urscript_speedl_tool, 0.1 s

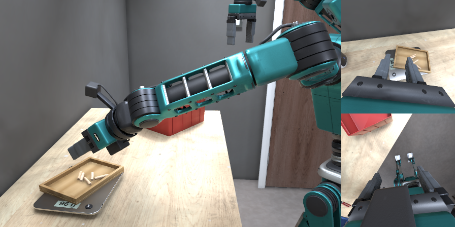R 249 128 1187, 0 100 0, 76 0 65, 94. L -195 305 661, -71 57 40, 49 0 87, 40. Camera 482, 0 32 95, 100 0 0

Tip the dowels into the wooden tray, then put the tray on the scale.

halt
